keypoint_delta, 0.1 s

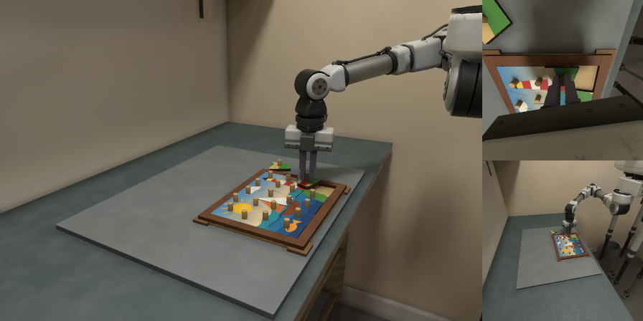R 160 339 800, 0 100 0, 95 0 -30, 10. Base. Camera 390, -1 35 94, 100 1 0

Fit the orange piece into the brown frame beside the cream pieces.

R499505501509501497490501503
